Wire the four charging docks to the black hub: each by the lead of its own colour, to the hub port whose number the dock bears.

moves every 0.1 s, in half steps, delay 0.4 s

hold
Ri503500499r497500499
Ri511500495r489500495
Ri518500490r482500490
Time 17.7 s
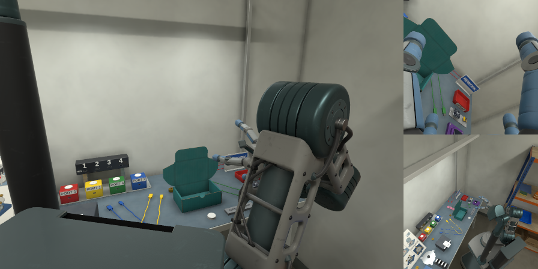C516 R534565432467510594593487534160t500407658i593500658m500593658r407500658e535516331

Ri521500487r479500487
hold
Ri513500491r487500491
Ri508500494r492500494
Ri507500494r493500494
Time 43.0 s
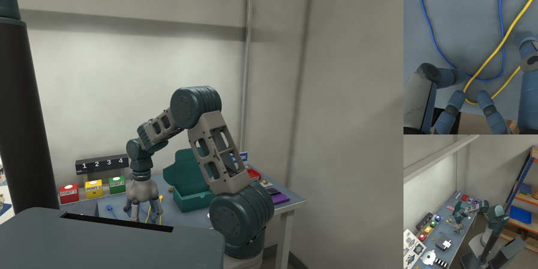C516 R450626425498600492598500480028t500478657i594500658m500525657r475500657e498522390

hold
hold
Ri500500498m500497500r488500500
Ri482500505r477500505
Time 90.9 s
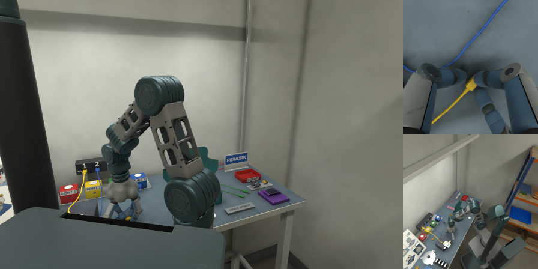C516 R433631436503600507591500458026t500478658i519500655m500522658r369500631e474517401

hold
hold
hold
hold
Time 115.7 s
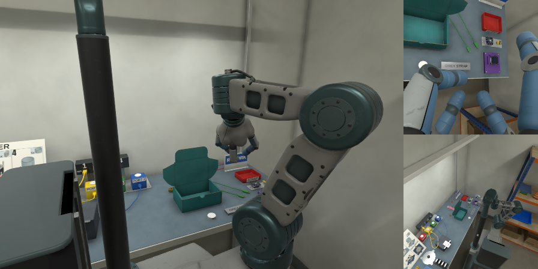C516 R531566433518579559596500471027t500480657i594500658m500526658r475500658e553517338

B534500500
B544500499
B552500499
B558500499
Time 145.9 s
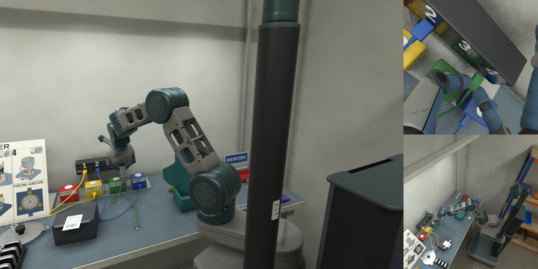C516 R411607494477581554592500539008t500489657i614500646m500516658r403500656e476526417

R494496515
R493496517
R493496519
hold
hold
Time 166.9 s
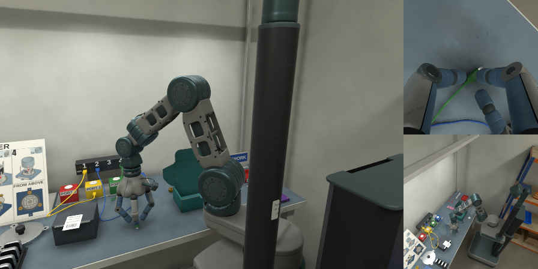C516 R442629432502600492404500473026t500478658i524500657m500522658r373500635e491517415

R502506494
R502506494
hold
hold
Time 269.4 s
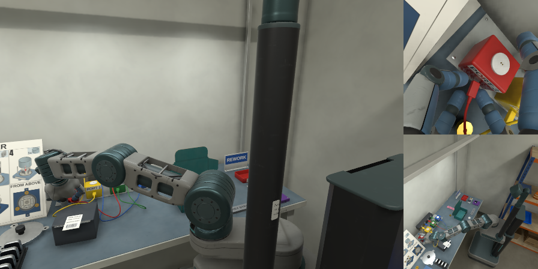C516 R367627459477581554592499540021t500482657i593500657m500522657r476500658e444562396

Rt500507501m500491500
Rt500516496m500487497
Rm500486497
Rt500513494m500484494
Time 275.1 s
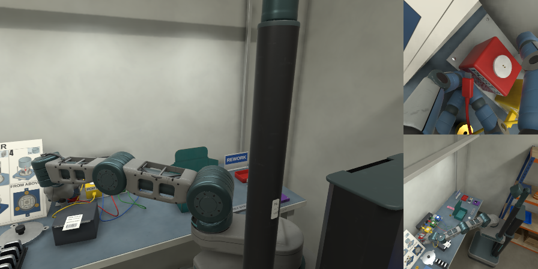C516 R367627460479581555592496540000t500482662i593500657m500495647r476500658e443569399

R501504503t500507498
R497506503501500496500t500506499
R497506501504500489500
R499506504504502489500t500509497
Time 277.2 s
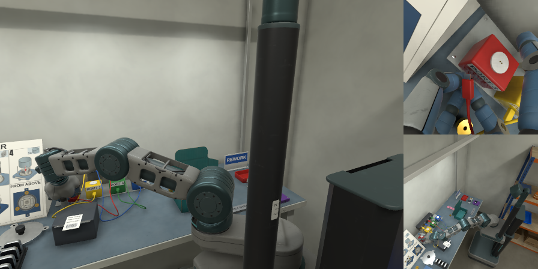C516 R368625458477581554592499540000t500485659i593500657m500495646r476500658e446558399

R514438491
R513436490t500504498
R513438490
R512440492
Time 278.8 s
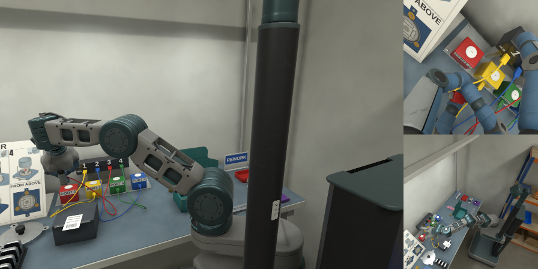C516 R375596451477581554592499540000t500484659i593500657m500494646r476500658e453541392

Rr507500498
Rr506500497
Rr505500497
Rr504500496
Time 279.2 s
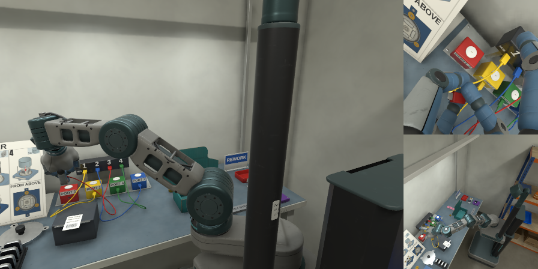C516 R375596451477581554592499540000t500484659i593500657m500494646r480500658e453541392

Rr503500497
Rr502500497
Rr499500500
Rr495500502
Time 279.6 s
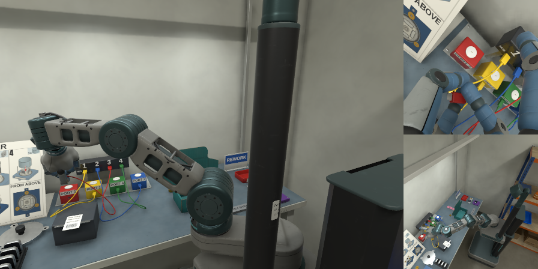C516 R375596451477581554592499540000t500484659i593500657m500494646r481500657e453541392

Rr493500505
Rr496500503
Rr500500501
hold
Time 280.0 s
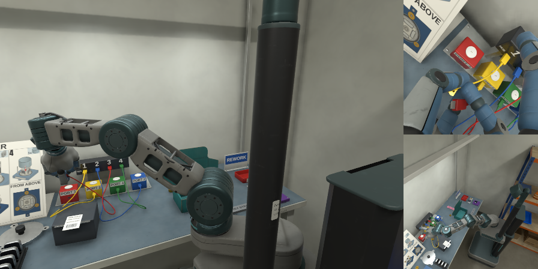C516 R375596451477581554592499540000t500484659i593500657m500494646r483500655e453541392

hold
hold
Rt500504498
hold
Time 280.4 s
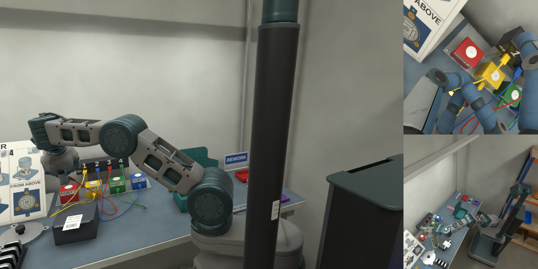C516 R375596451477581554592499540000t500484659i593500657m500494646r478500658e453541392

hold
Rt500491498m500512509r491500499
Rt500487497m500512504
Rt500485498m500511503r490500499
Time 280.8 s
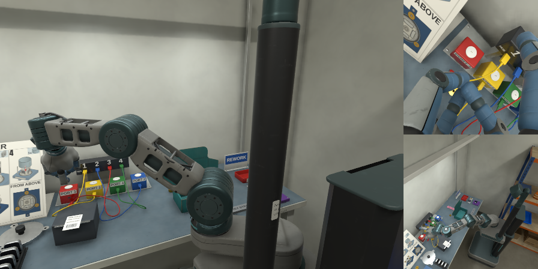C516 R375596451477581554592499540000t500484659i593500657m500494646r479500658e453541392

Rt500479500m500509501r488500500
Rt500476501m500512503r486500501
Rm500514504r485500501
Rt500489500m500514504r485500500
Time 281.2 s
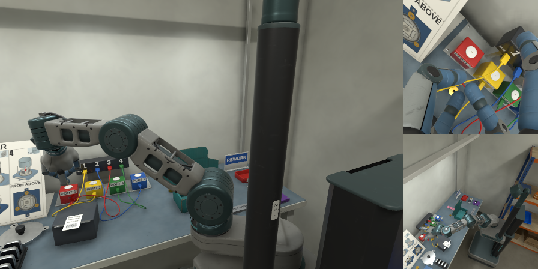C516 R375596451477581554592499540008t500475657i593500657m500503651r472500657e453541392

Rm500514503r489500500
Rm500515503
Rm500515503
Rm500515502
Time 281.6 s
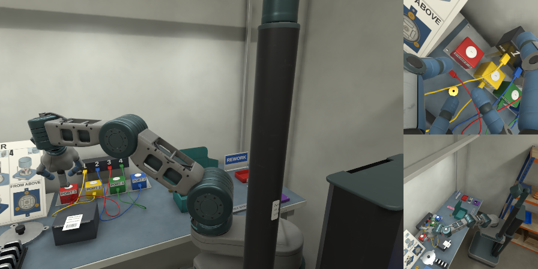C516 R375596451477581554592499540046t500451658i593500657m500515653r458500658e453541392

Rm500515501
R502500501501498498500t500506500i531500481m500496500r471500501
R506500502500490494500t500512500m500488500r427500480
R511500504501480487500t500512500m500488500
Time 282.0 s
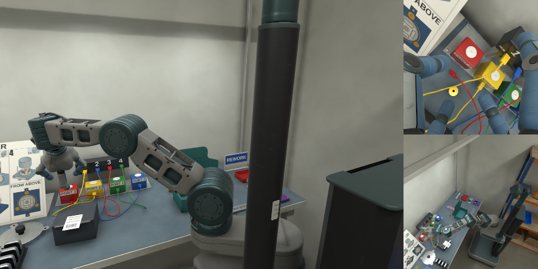C516 R375596451477581554592499540064t500448658i593500657m500532657r449500658e453541392

R517500507500468478500t500513500m500495500
R521500508500456472500t500513500m500497500
R522502509502452468500t500512500
R524502509501450470500t500508497i499500501m500484494r499500500
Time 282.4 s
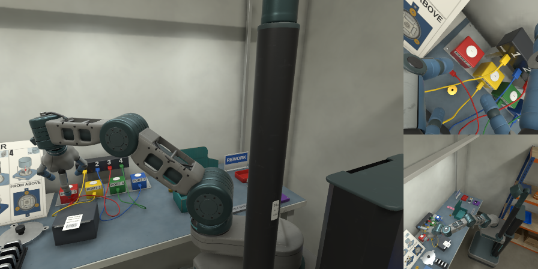C516 R375596452477581553589496545056t500456658i618500643m500531658r408500656e453540393

R521504508498450471500t500504500i500500499m500499500r499500499
R522506511498450471500
R522512509500450472500i501500499
R523520507499450474500
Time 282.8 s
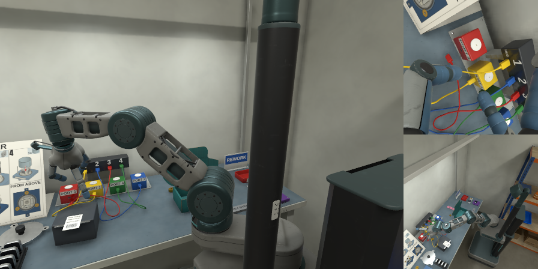C516 R380596453479586547568479570037t500471658i624500638m500527658r377500638e457536396

R522530509499450476500r500500501
R522536511499452476500
R517532507499462480500
R512524502498474489500
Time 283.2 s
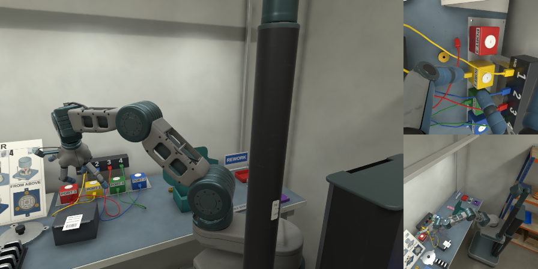C516 R385598454481590539532468589033t500473658i624500638m500526657r376500638e461533401

R506512502498486495500
Rr500500499
R500500500500500500500
hold
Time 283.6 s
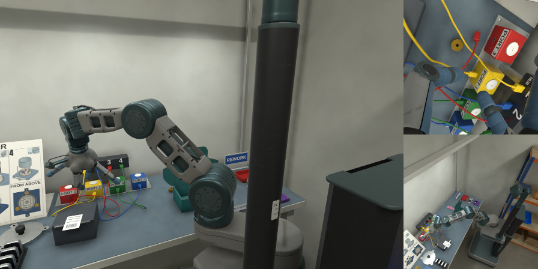C516 R389606456484593533495466594034t500473658i624500638m500526658r376500638e463532406

hold
R497520503t500504500m500496500
R492540503t500509496i498500502m500487495r501500501
R491552507t500504500i499500500m500496500r500500499
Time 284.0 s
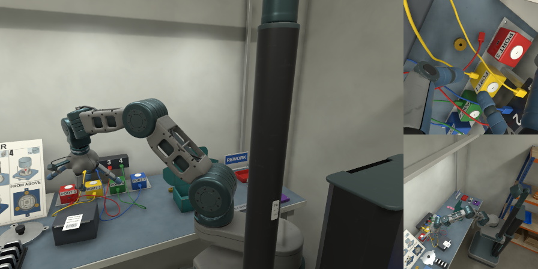C516 R389606456484593532493467594034t500473658i624500638m500526658r376500638e463532407

R491552507t500510495i497500502m500485493r501500501
R495544509t500497501i501500499m500503501r499500499
R497536507t500498501m500504502
R499520504t500495503
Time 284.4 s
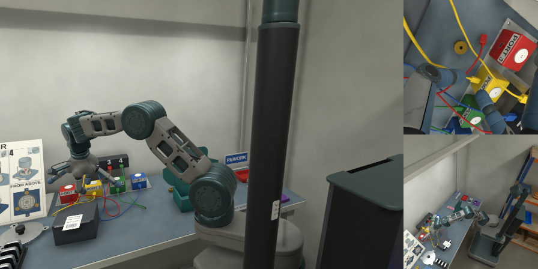C516 R388613457484593532493467594020t500480656i623500639m500519655r377500639e461535408

hold
hold
hold
Rt500505500m500495500
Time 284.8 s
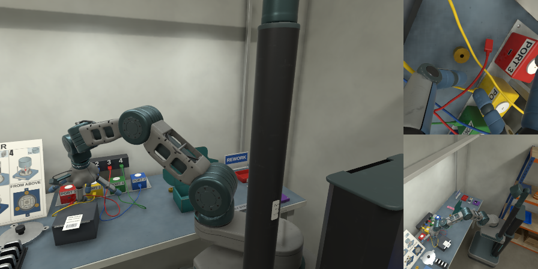C516 R387621458484593532493467594022t500479657i624500638m500519656r376500638e459538409

hold
Rt500505500m500495500
Rt500505500m500495500
Rt500505500m500495500
Rt500505500m500495500
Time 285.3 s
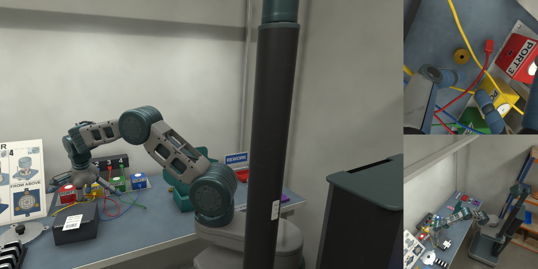C516 R387621458484593532493467594021t500480658i624500638m500520658r376500638e459538410

Rt500506500m500495500
Rt500505500m500495500
Rt500506500m500495500
Rt500506500m500495500
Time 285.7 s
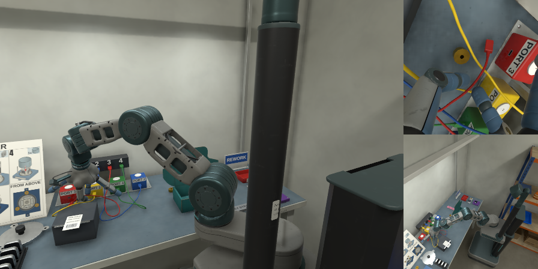C516 R387621458484593532493467594008t500487658i624500638m500514658r376500638e459538410

Rt500507499m500494499
Rt500507499m500492499
Rt500506497i499500501m500492496
Rt500510494i496500504m500486493r503500502
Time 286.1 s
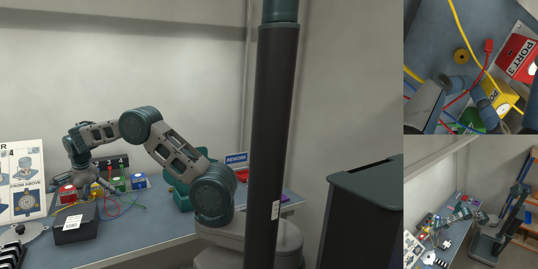C516 R387621458484593532493467594000t500491659i624500638m500511658r376500638e459538410

Rt500514492i493500506m500481489r507500506
hold
Rt500514493i493500505r507500505
Ri493500505r507500505
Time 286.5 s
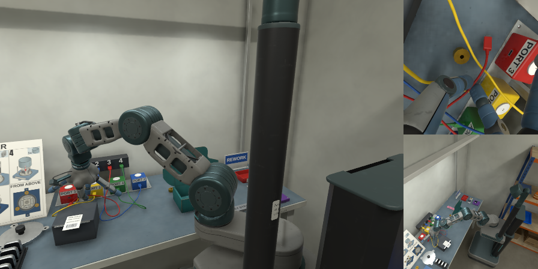C516 R387621458484593532493467594000t500492660i624500638m500510660r376500638e459538410

Ri493500505r507500505
Ri493500505r507500505
Ri493500505r507500505
R502498501i493500505r507500505
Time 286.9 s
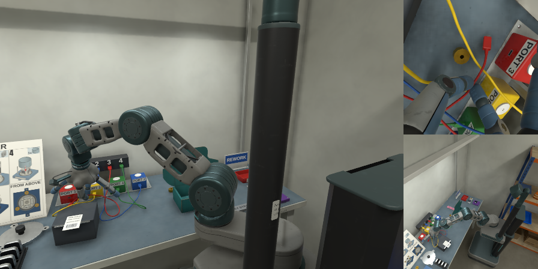C516 R387621458484593532493467594000t500493659i616500644m500510660r383500644e459538410

R503482499i493500504r507500504
R501464496i494500503r508500504
R501452492500498500500i497500502r506500503
R502448488500496500500i496500502r506500503
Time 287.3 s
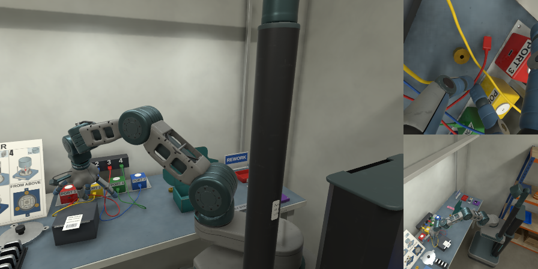C516 R387621458484593532493467594000t500493660i607500651m500510660r392500650e459538410

R501436486499494502500i496500502
R502426484501492503500i499500500
R500422483501490503500i499500500
R500426483500490500500i498500500
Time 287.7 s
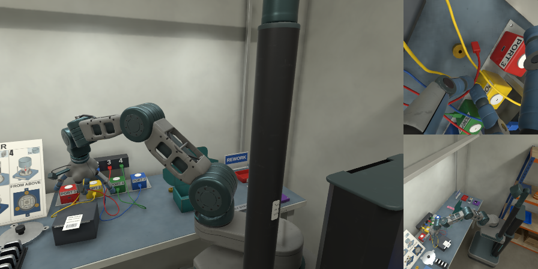C516 R387612457483593532492467594000t500493660i602500654m500510660r400500654e461535408

R501442487500492500500i497500501
R499462491
R500482496500498500500
hold
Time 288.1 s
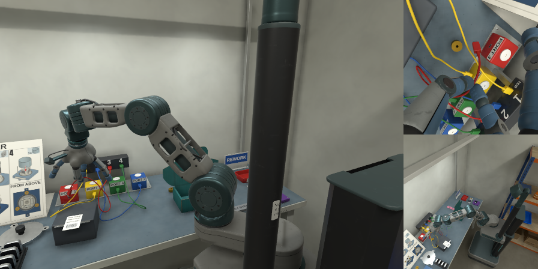C516 R387598454480593531487466593000t500493660i600500655m500510660r402500656e465530406

R502500501
hold
hold
hold
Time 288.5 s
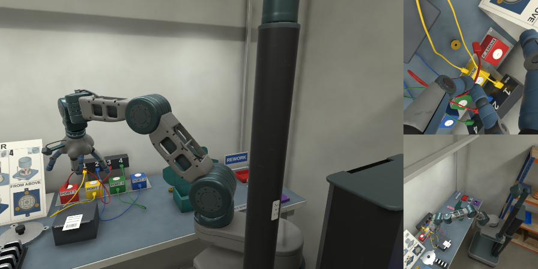C516 R387591452478593530484466593000t500493660i597500656m500510660r402500656e466529404

hold
R503500499500498500500
R518498492500494500500
R538494485501490503500
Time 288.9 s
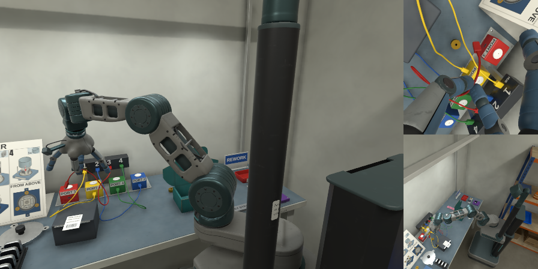C516 R387591452479593530484466593000t500493660i597500656m500510660r402500656e466529404

R564488473501484503500
R582488465499478502500
R592492463499476502500
R594496462501474503500e606462475
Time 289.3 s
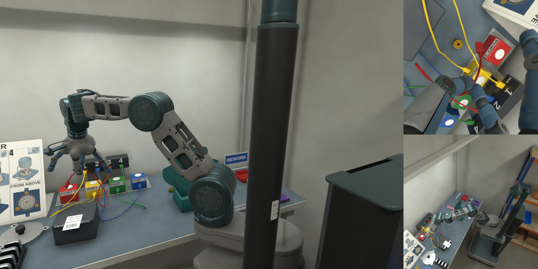C516 R390591451478593530481466592000t500493660i597500656m500510660r402500656e468527404

R592506461501474498500
R591518460500472494500
R587532465498470489500
R583542468498470484500
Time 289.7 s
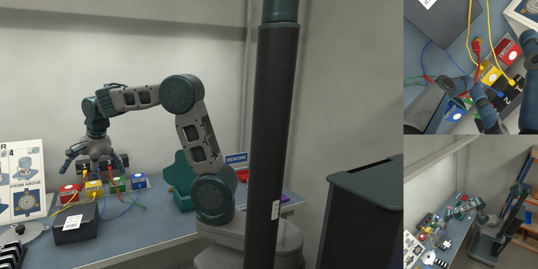C516 R409588443469591527466463586000t500493660i597500656m500510660r402500656e494514399

R579552468498470482500
R574558471496468481500
R569560477496468481500
R560562483495470481500
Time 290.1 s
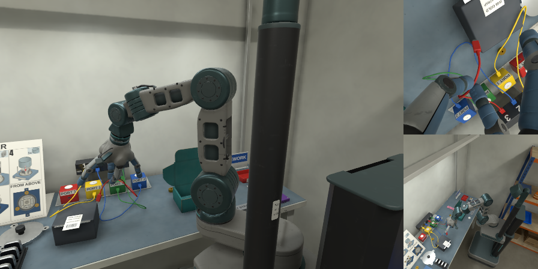C516 R425593435469593521448465578000t500493660i597500656m500510660r402500656e508512396

R545564490494478483500
R530566499492486482500
R520564510492492482500
R511558515493494484500
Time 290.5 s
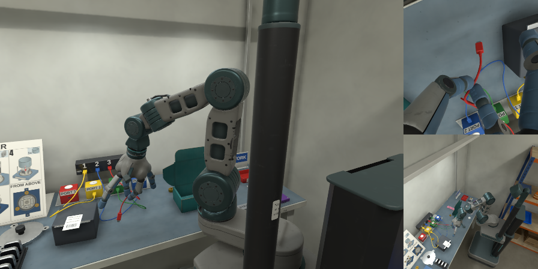C516 R441606429477596513428474564000t500493660i597500656m500510660r402500656e516512396

R509550516494496489500
R509544514497498492500
R509538514498500495500
R510532513498500495500
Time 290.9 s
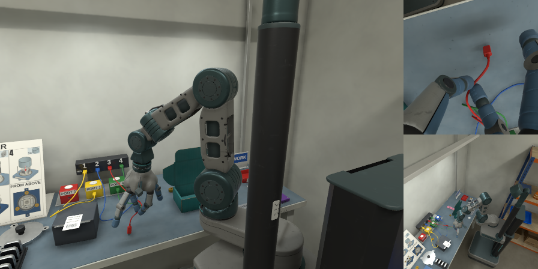C516 R447620429489599506419487557000t500494659i597500656m500510660r402500656e510512401

R505518508
hold
hold
hold
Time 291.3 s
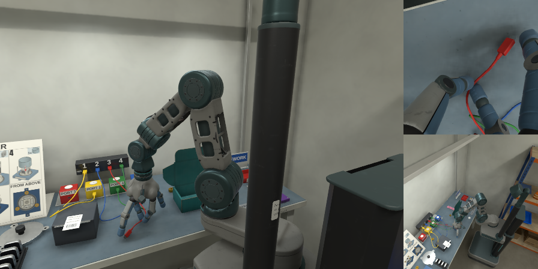C516 R450630433495600503417494556000t500494659i597500656m500510660r402500656e499514408

Rm500482490
Rt500506495i507500497m500489493r493500497
Rt500493498i518500490m500503497r485500491
Rt500483500i521500487m500512498r481500488
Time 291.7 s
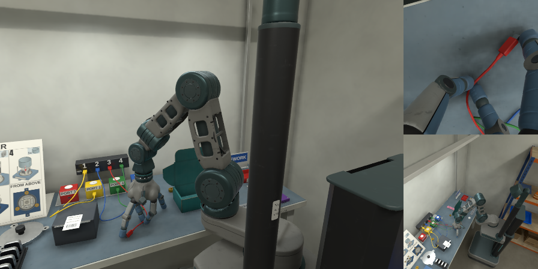C516 R450630433495600503417495556000t500494659i597500656m500510660r402500656e499514409

R502500501t500483499i517500488m500515499
Ri513500490m500513500r487500490
Rt500496499i508500493m500506500r490500492
hold
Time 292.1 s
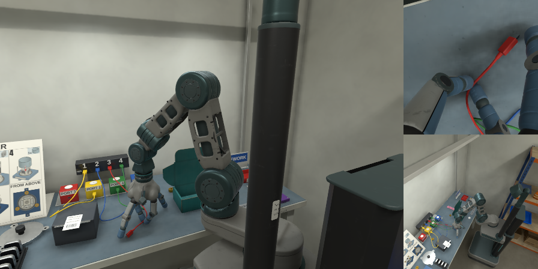C516 R450630433495600503417495556001t500490658i607500651m500510658r394500651e499514409

Rt500501500
hold
R500496500
R500480500
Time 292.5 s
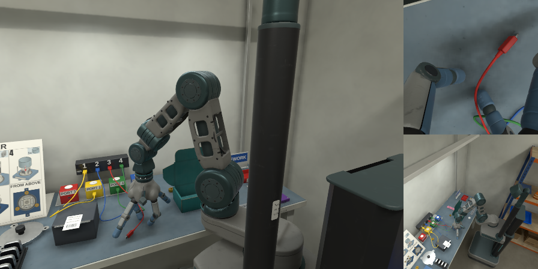C516 R450630433495600503417495556029t500476657i623500639m500524657r378500640e499514409

R499462497
R494452487496496499500
R484454475494490500500
R469468458492482499500
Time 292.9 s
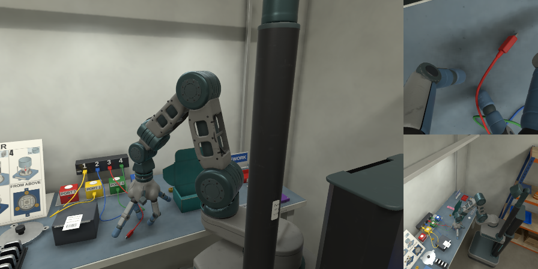C516 R450629433495600503417495556028t500477657i624500638m500524657r376500638e500513408

R462482442488478498500
R466492448488480498500
R478494463491486501500
R489496483495492502500
